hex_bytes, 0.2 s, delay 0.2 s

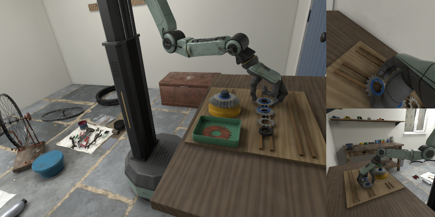R 389 410 748, 1 100 0, 88 0 -48, 64, tips 20 15 149, 31 98 150, 8 98 150, -14 48 79. Base. Camera 1298, -6 48 88, 99 12 0

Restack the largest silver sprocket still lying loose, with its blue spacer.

8008008008008008009877FF8558008007A68008007D5800800800800800800800
